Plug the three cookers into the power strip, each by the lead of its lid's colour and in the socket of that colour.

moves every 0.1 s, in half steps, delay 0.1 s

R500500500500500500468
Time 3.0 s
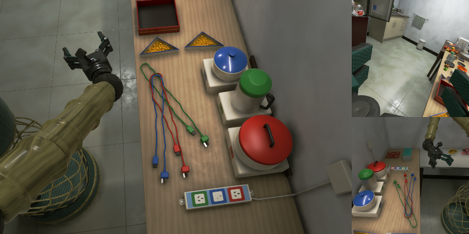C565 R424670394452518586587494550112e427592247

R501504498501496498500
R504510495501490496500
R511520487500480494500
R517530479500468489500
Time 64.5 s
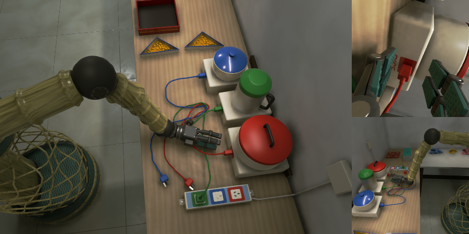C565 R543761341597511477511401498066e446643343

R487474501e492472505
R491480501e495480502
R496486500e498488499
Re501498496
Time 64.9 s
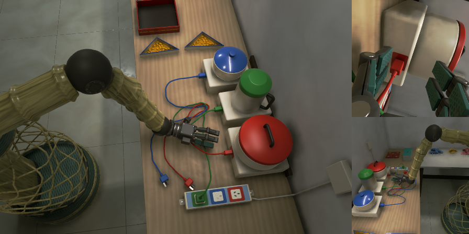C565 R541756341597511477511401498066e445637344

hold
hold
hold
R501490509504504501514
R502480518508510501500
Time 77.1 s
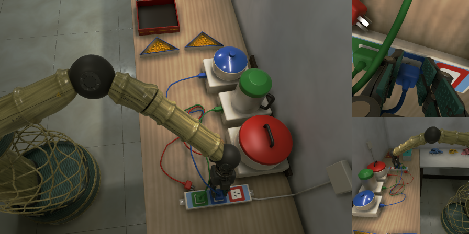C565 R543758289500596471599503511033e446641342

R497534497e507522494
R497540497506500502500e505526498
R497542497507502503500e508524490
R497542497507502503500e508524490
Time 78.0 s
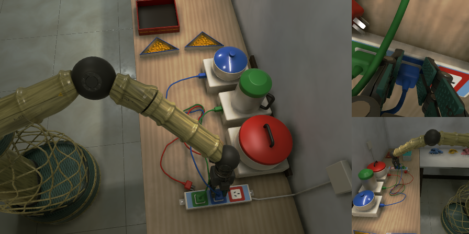C565 R543760289500596471599503511033e447645343

R497530497
R499524497506500502500
R499516497504500501500
R499510497
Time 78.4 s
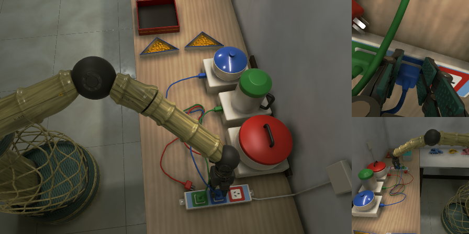C565 R543760289500596471599503511033e446644344

R499502497502500501500
R500498500
R500496500500500500500
hold
hold
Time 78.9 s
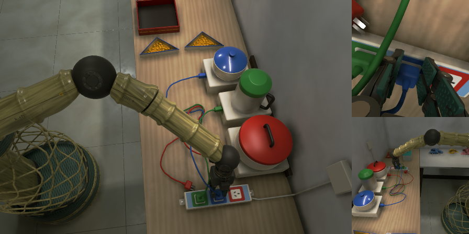C565 R543760289500596472599503511033e446644344

R500496500500500500515
hold
hold
R498500499
R497498501
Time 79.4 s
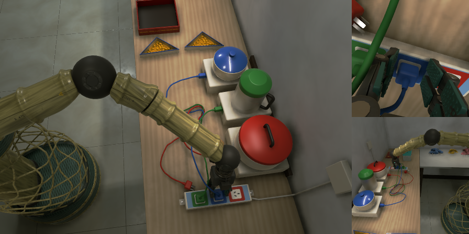C565 R543760289500596472599503511048e446643344

R498494506
R498488510
R496482516
R497476520
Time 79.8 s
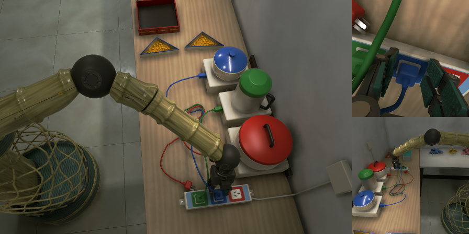C565 R543759290500596472599503511048e446643345

R497470525
R498462523500500500518
R498456516
R498456510
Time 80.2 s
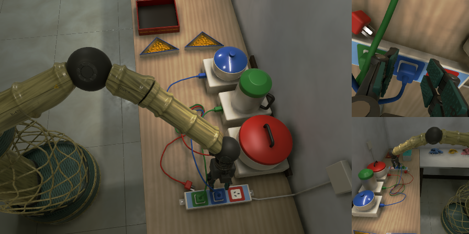C565 R542752295500596472599503511052e443639348

R498458506
R499462502
R498472499
R498484499
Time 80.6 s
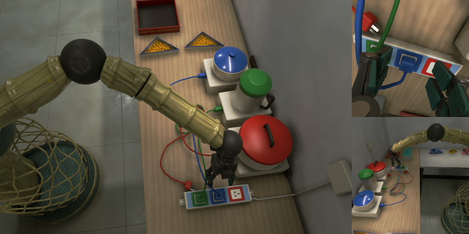C565 R542744296501596472599503511066e441633350

hold
hold
hold
R497484501
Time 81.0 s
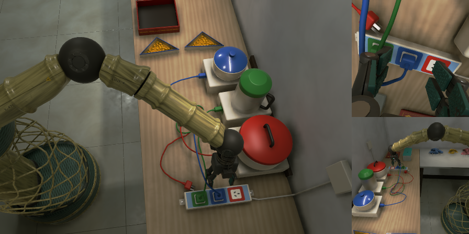C565 R542742296501596472599503511066e441632350

R497468501
R496448505499502502500
R490434509503506503515
R482428519510514502500
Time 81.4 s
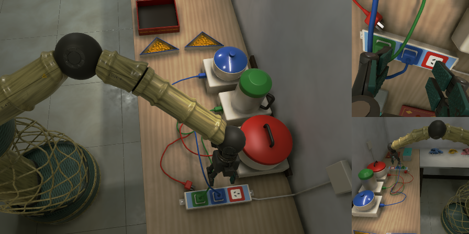C565 R542734297500596472599503510066e440629350

R474432533517524500500
R463450546526534499500
R454466553536540497500
R448476553540544490500
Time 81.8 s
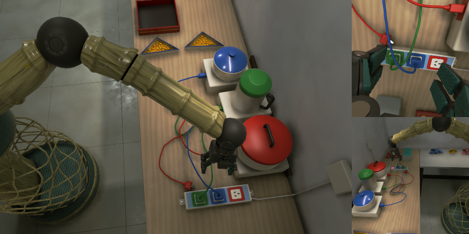C565 R536722304497599488600502490080e435617350

R445480548543544484500
R446486541544542480500
R447492533544542476500
R451496522540542473500e461404434
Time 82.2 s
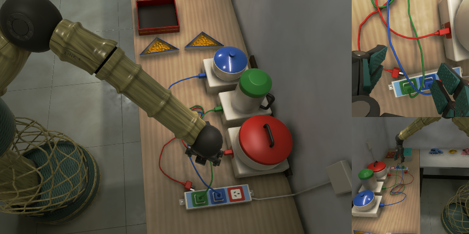C565 R524718314511598518591497460080e427599347

R454498514537540469500e467408414
R458502509533536470500e476422405
R462506505529534470500e486436387
R468512500523530474500e494458405
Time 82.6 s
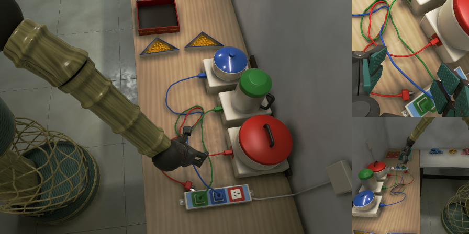C565 R515718317540585535575493434080e420580330

R473512498519528477500e498484454
R475514497519528477500e504504500
R475518497518530477500e508522540
R478522491516532476500e512538569
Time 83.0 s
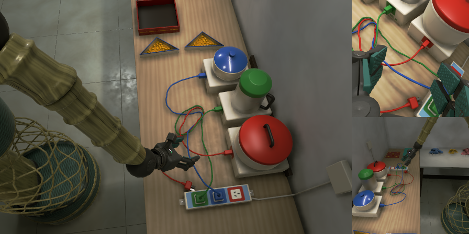C565 R509721316562570536557492418080e419575319

R478530485515538472500e519556584
R479536481514542469500e525568585
R478544479514548469500e529580582
R480552475513550473500e531588576
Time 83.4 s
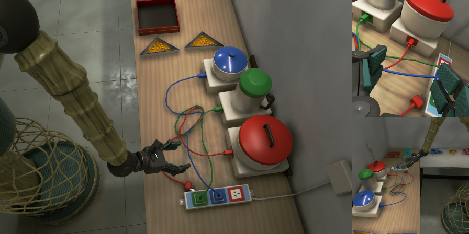C565 R504728312583552522529493405080e423585335

R483562472509550476500e531596570
R487568472507552477500e531600563
R492574471505552482500e527596553
R496576473505550487500e525590542
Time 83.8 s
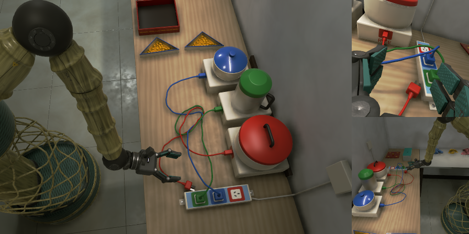C565 R500741306593536491491497400080e429605349

R498570478503542493500e519576529
R502558484501532496500e514558520
R504538491501522498500e508538512
R503522497501512498500
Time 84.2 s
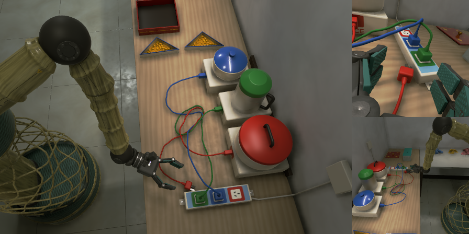C565 R500755301588532466464500407080e434621355

hold
R500502500
hold
R500500500
R502500501500500500462
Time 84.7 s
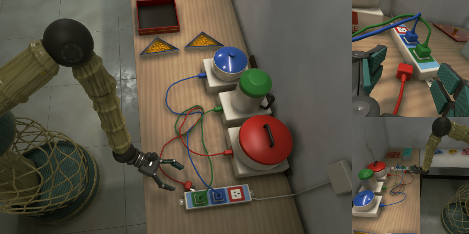C565 R500757301587531463461500408080e434624356

R504504500
R510508497
R515516495500498500500
R520522493500496500500
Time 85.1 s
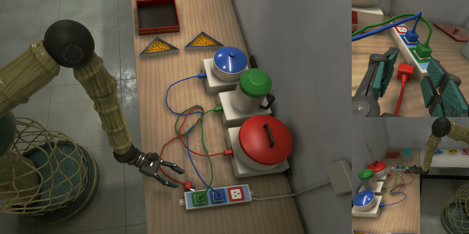C565 R502757300587531463461500408041e435625356

R524524492500494500500
R524522492
R522520493
R518518492500498500500e515514482
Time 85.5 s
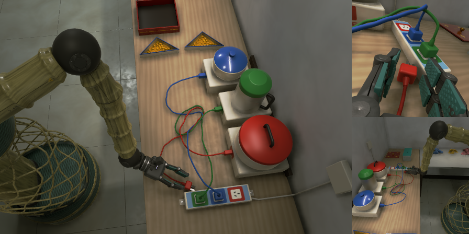C565 R507762299588531465464500407042e438630353

R517512494
R513510494
R508508497
R506502500
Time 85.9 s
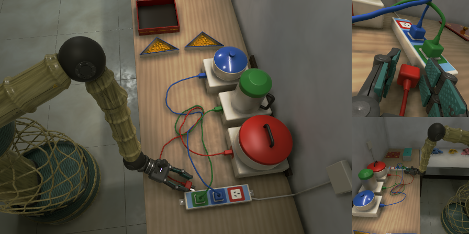C565 R510766297589531466464500407042e441633351

hold
hold
R498500499500500500460
R498500499500500500460
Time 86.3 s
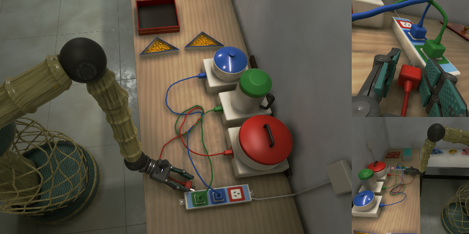C565 R511766297589531466464500407042e441634351

R500500500500500500464
hold
R500498500
R498492499
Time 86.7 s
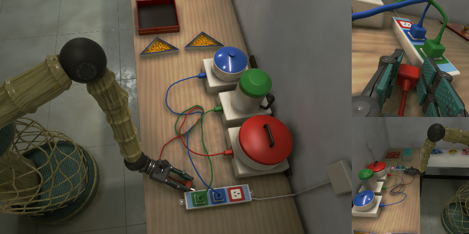C565 R511766297589531466464500407033e441634350

R497484501
R497472503
R495462502
R495452502e485454499
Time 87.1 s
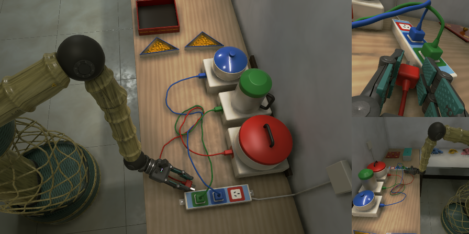C565 R511763297589531466464500407032e440631351

R495450502
R495454502
R495462502
R497470501
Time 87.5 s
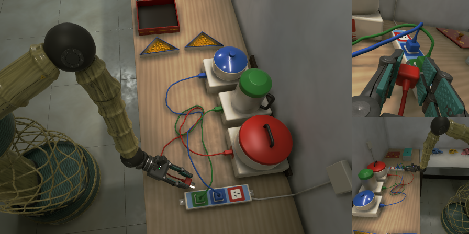C565 R510753298589532466464500407032e436621352

R498480499
hold
hold
R499498502
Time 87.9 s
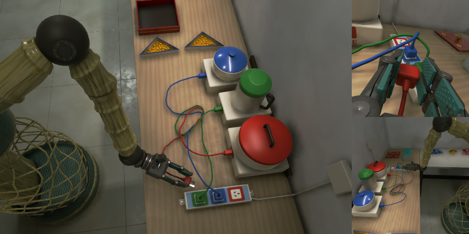C565 R509749298589531466464500407032e434617352

R494488498501496503500e499482485
R488478493500490504500
R483460489502480507500
R482444486501472509500e489432451
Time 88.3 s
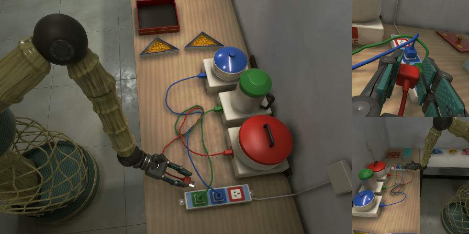C565 R508746297589533469467500405032e434614350

R488432487498462512500e481422448
R497428486494456515500e474430467
R513432488491452518500e475432460
R531440491486450518500e480448469
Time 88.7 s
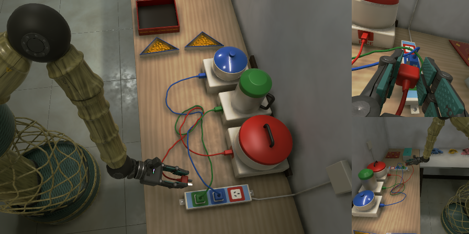C565 R506733294591541492493496400032e430599342

R548452493480452518500e484468479
R559462497476452519500e493472469
R568474501473454520500
R573484500471456519500
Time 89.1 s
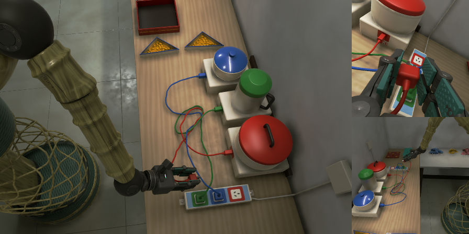C565 R515723293583554518530484406032e427591335

R575492501469458518500
R575498501467460519500
R574506503465462519500
R568512502465466519500
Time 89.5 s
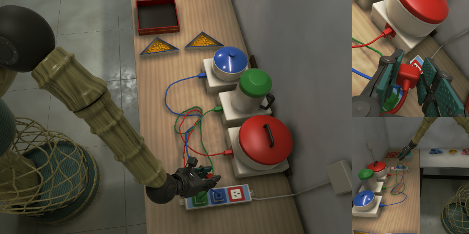C565 R532721293566570527561472426033e430591328

R566518502463466518500
R564526501462466520500
R559534501459466523500
R555538502458466525500
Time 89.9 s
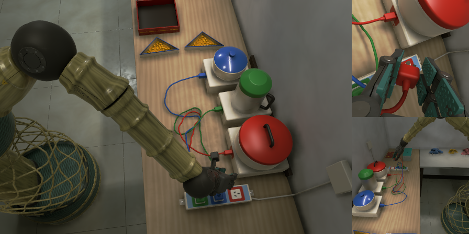C565 R547725293548585521582466453033e437604331

R549542500458468527500
R542546497457470528500
R533552493457472528500
R524556492456472530500
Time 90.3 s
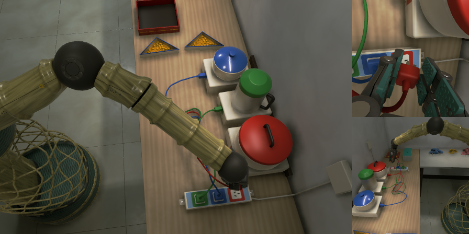C565 R558734293525597501596475485033e444628340

R516552493461476528500
R508546495469482525500
R502532494478488517500
R500520496485492511500
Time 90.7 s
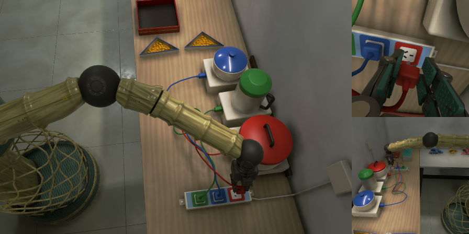C565 R562746292507597476600495507033e449652341

R499506497493494506500
hold
hold
hold
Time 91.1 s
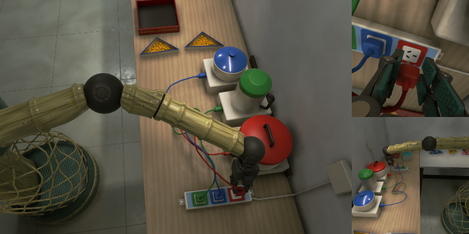C565 R562748291502595469599501511033e450657340

R500504500
R500508500
R498514499
R498516499
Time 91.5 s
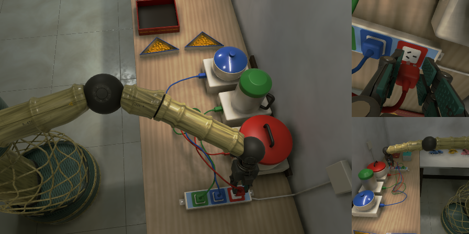C565 R562749291502595470599501511033e450658340

R497520501
R497520501
R498520499
R500516500
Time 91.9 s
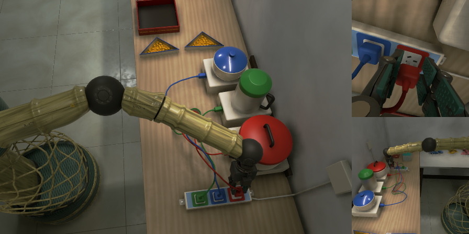C565 R561754291502595470599501511033e450660340

R500514500
R500510500
R500508500
hold
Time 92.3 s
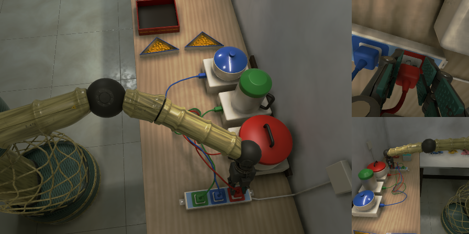C565 R561757291502595470599501511033e450663339

hold
R498502499
R498502499499500502500
hold
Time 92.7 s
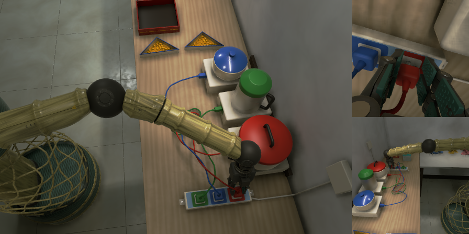C565 R561757291503595470599501511033e450663339

hold
R500504500
R500506500
R498510499502500501500
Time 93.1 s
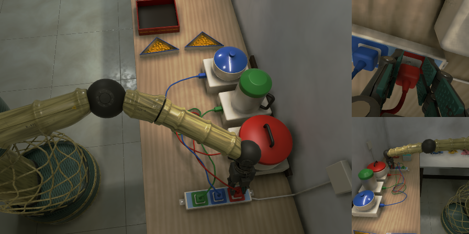C565 R561757291502595469599501511033e450663339

R499514497
R499520497504500501500
R499526497
R499528497504500501500
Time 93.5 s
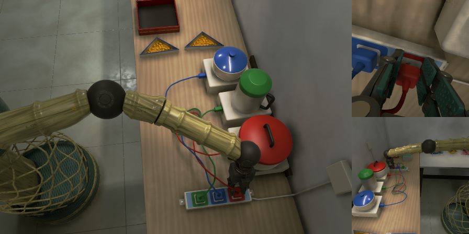C565 R561759291502595470599501512033e450664338

R499534497506500502500
R500538496
R500542496
R500544496
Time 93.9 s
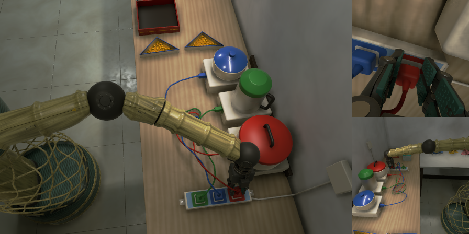C565 R561760291503595470599501512033e451665337

R500542496507502503500
hold
hold
R500536496
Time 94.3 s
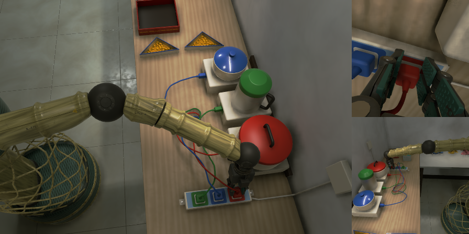C565 R561761291502595470599501512033e451666337

R500532496506500500500
R500526496
R499518497504500501500
R499510497502500501500
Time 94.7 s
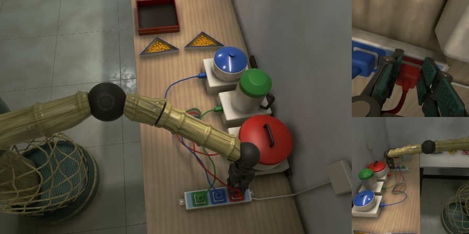C565 R561761291502595470599501512033e451666337

R501504498
R501500498
R501498498500500500500
hold
hold
